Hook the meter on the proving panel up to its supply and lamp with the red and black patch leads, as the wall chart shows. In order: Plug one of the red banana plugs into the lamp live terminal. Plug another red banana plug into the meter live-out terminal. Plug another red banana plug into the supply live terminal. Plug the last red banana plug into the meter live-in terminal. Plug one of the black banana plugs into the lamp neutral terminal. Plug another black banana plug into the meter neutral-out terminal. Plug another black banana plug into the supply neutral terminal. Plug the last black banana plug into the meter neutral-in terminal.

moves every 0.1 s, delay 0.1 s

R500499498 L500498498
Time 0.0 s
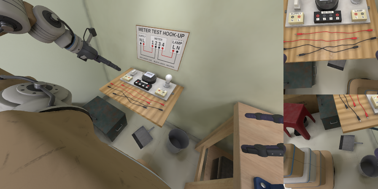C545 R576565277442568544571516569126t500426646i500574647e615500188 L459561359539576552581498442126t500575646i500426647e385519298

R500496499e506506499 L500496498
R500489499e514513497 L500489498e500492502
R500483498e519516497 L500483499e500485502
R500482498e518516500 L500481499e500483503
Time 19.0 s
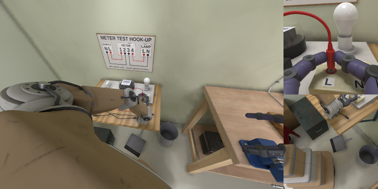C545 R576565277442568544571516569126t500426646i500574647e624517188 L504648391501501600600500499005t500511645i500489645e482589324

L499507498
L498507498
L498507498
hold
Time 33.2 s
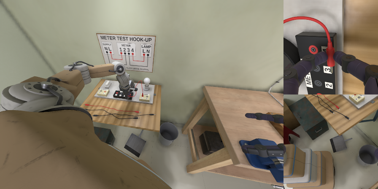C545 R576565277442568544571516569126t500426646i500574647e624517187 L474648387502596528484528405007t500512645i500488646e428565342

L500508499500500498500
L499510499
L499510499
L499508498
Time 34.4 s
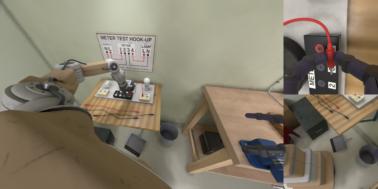C545 R576565277442568544571516569126t500426646i500574647e624517187 L474643389519595524488527404005t500511645i500489645e421562341

L498494510497500469500
L499496509499499468500
L499498507501496468500
L499498505501494468500
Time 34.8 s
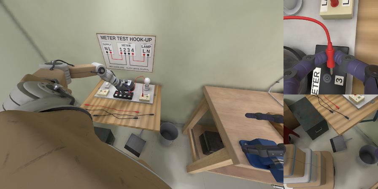C545 R576565277442568544571516569126t500426646i500574647e624517187 L475641394561576522502526403005t500511645i500489645e409560334

L499498502502492469500
L499499500503489469500
L499498499503486471500
L500497498503483473500e499537480
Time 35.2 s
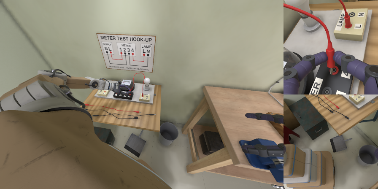C545 R576565277442568544571516569126t500426646i500574647e624517187 L476640395582546534526522406005t500511645i500489645e406569327

L500495497503481474500
L500494496503480476500
L499493497502480479500
L499493498500481482500
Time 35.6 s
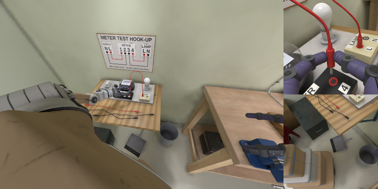C545 R576565277442568544571516569126t500426646i500574647e624517188 L476637395581518556555512417005t500511645i500489645e406582318

L499495499500483484500
L499499499501486487500
L499507499501491491500
L500512498501496496500
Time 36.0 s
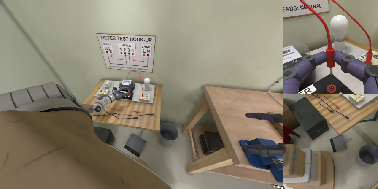C545 R576565277442568544571516569126t500426646i500574647e624517188 L475638396571504571571500429005t500511645i500489645e409592311

L501508498
hold
L500499499
hold
L500498499
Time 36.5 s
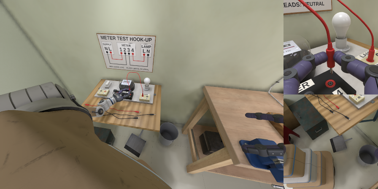C545 R576565277442568544571516569126t500426646i500574647e624517188 L475640396570503571571500430005t500511645i500489645e412595310

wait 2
L498503499
L497508499
L498510499
L500509499
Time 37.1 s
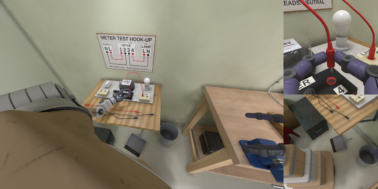C545 R576565277442568544571516569126t500426646i500574647e624517188 L475642396570503571571500430005t500511645i500489645e413596309

L500507499
L500505499
L500502499500500501500
hold
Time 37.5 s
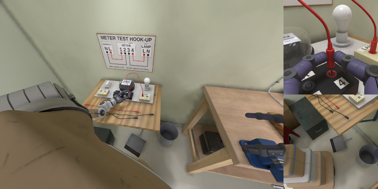C545 R576565277442568544571516569126t500426646i500574647e624517188 L474646396570503571571500430005t500511645i500489645e417599309

hold
hold
L499502498
L499504498
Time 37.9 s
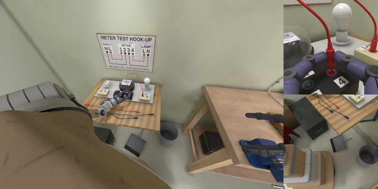C545 R576565277442568544571516569126t500426646i500574647e624517188 L474646396570504571571501430005t500511645i500489645e417599309

L500506499
L500507499
L500508499
L499506499
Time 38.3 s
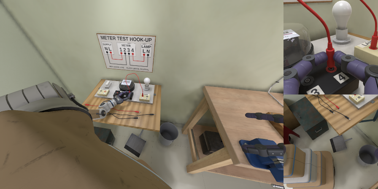C545 R576565277442568544571516569126t500426646i500574647e624517188 L474648396570503571571501430005t500511645i500489645e420601309

L499506498
L499507498
hold
hold
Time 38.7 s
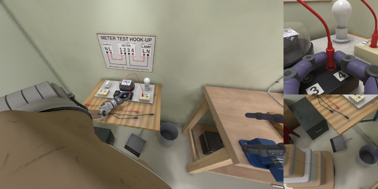C545 R576565278442568544571516569126t500426646i500574647e624517189 L475649397570503571571501430005t500511645i500489645e422602310

hold
hold
hold
L499500498
L499498498
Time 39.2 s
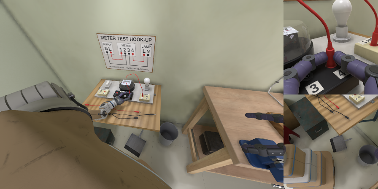C545 R576565278442568544571516569126t500426646i500574647e624517188 L474650397570503571571501430005t500511645i500489645e422602309

L499497499
hold
L499497499
hold
hold
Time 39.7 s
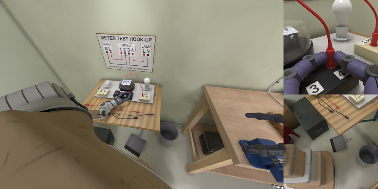C545 R576565277442568544571516569126t500426646i500574647e624517188 L474650396570504571571500430006t500511645i500489645e421601309

Lt500487494i500519491
L499498499t500499500i500501500
L499499498t500502500i500498500
Lt500504500i500496500
L499499498i500496499
L498499497i500497500
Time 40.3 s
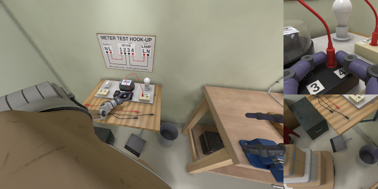C545 R576565277442568544571516569126t500426646i500574647e624517188 L474650396570504571571501430012t500515646i500486646e421601309

L496498494t500502500
L494497492t500502500i500498501
L490495488t500502500i500498501
L489494487t500502500
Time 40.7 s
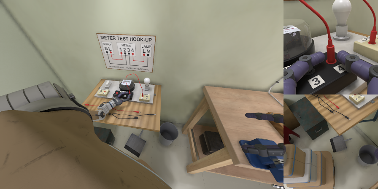C545 R576565277442568544571516569126t500426646i500574647e624517188 L472649394570504571571501430017t500517646i500483646e419601308

L491495490
Li500499500
hold
hold
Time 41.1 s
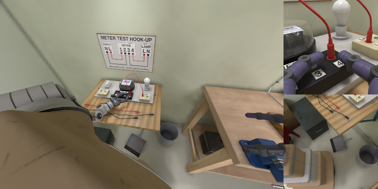C545 R576565277442568544571516569126t500426646i500574647e624517188 L469648391570504571571501430020t500519646i500482647e415599306

L495497498497503503500t500498500i500504499
L490495498494507507500t500494498i500510497
L486493501491513513500t500497499i500504499
L486492505488517517500t500493498i500510497e476450535
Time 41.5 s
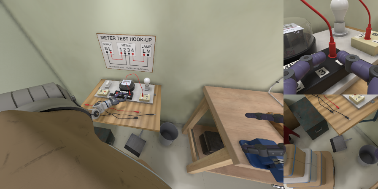C545 R576565277442568544571516569126t500426646i500574647e624517188 L466648391575516564564502423010t500515645i500488645e407591310

L483490508487519521500t500502502i500495502e483442541
L480489509486520524500
L478490507488520526500
L477490506489519527500t500502500
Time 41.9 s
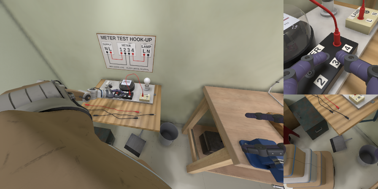C545 R576565277442568544571516569126t500426646i500574647e624517188 L461646393579546540544503410014t500516646i500485646e403573322

L476490504492517527500i500499500
L477491502494515525500
L475492499495515526500
L474492496496515528500
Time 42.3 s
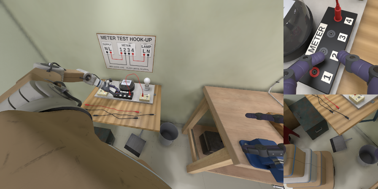C545 R576565277442568544571516569126t500426646i500574647e624517187 L450644395564575518521505402017t500517646i500484646e406559331

L470491492498515531500
L464492488500514534500
L457494484502512533500
L453496480504510530500
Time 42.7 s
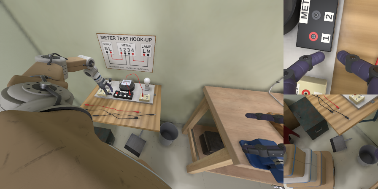C545 R576565277442568544571516569126t500426646i500574647e624517187 L433643391524597508497509400017t500517646i500484646e409552336

L450498478506506526500
L450499476507504521500
L450499474507502515500
L451499474506500510500
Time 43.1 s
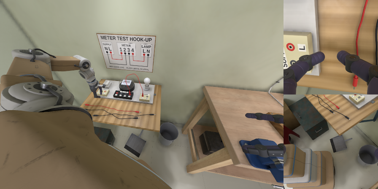C545 R576565277442568544571516569126t500426646i500574647e624517187 L414643384497599515488515402017t500517646i500484646e402546330

L453499474505500505500
L457499476505500502500
L461499479505501500500e486485480
L467501483504501500500
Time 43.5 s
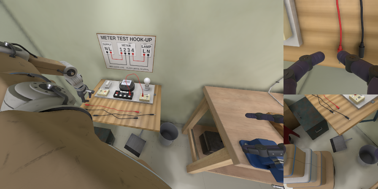C545 R576565277442568544571516569126t500426646i500574647e624517188 L395643374489597523487521403017t500517646i500484646e394537321

L477507491503502500500
L487512497502502502500
L496510500
L499503500
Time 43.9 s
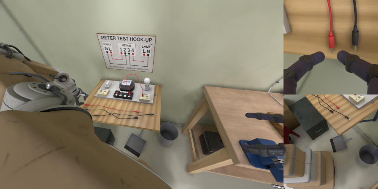C545 R576565277442568544571516569126t500426646i500574647e625517188 L387647372489596526484524404017t500517646i500484646e392535318

hold
hold
L498507504492501498500
L496515509484501496500
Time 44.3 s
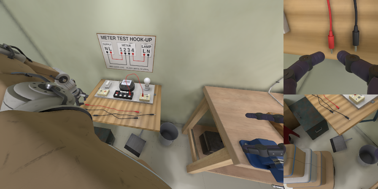C545 R576565277442568544571516569126t500426646i500574647e624517188 L386648372489596526484524404017t500517646i500484646e392536319

L497520510482501495500
L498519507486500495500
L500517503491499497500
L500514501495499499500
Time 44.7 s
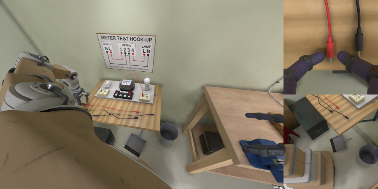C545 R576565277442568544571516569126t500426646i500574647e624517187 L385656375497600504484503401017t500517646i500484646e401549329

L499511499
L499508499
L500504499
hold
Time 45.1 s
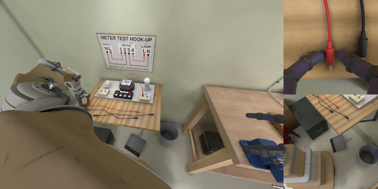C545 R576565277442568544571516569126t500426646i500574647e624517187 L385661376497600501484500401017t500517646i500484646e407557333

hold
Lt500495500i500504500
hold
Li500505500
Lt500495500i500505500
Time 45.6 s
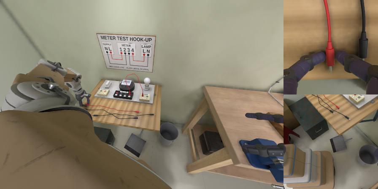C545 R576565277442568544571516569126t500426646i500574647e624517188 L385661376497600501484500401012t500514646i500486646e407558333

Lt500495500i500502500
Lt500498499i500503499
L500500499t500496497i500508496
Lt500493496i500512494
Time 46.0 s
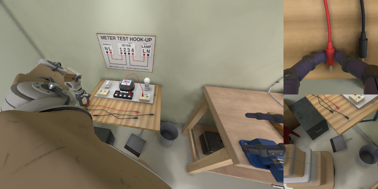C545 R576565277442568544571516569126t500426646i500574647e624517188 L385661376497600501484500401008t500512647i500487647e407558333

Li500511495
Li500510496
Li500509497
hold
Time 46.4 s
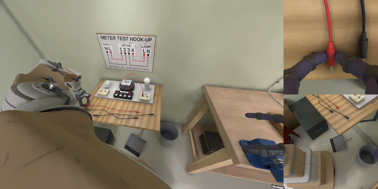C545 R576565277442568544571516569126t500426646i500574647e624517188 L385661376497600501484500401007t500512645i500489646e407558333

hold
L502488499501500500500
L506478498502500500500
L514470498504500499500
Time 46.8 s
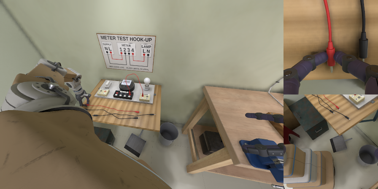C545 R576565277442568544571516569126t500426646i500574647e624517188 L385660376497600501484500401007t500512645i500489646e406556332

L523470498506500499500
L532470502508501498500
L539474507509501498500
L541481515509500498500
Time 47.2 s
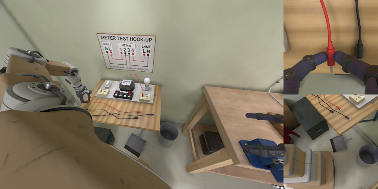C545 R576565277442568544571516569126t500426646i500574647e625517188 L394649376498600509484509402007t500512645i500489646e398544326

L540487521509500498500
L533494525508500498500
L527498526507500498500
L520502525505500498500
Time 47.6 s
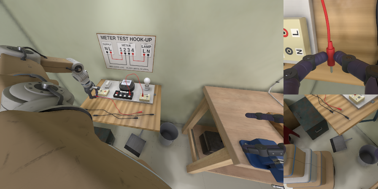C545 R576565277442568544571516569126t500426646i500574647e624517188 L410643385500598521484521404007t500512645i500489646e398543326

L514505523504500499500
L510508519503501500500
L506508514
L503505507502500500500
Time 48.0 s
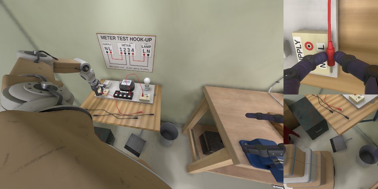C545 R576565277442568544571516569126t500426646i500574647e624517187 L416646395501596527484526405007t500512645i500489646e403548331

hold
hold
L499497498500500500500
hold
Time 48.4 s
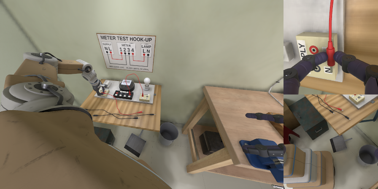C545 R576565277442568544571516569126t500426646i500574647e624517187 L417648397501596528484528405007t500512645i500489646e405550332

L500498499
L500499499
L499503499
L499508499
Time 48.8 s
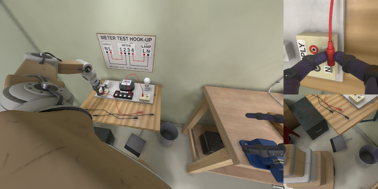C545 R576565277442568544571516569126t500426646i500574647e624517187 L417648397501596528484528405007t500512645i500489646e405550333

L499511499
L499511498
L500508498
Lt500496499i500512496
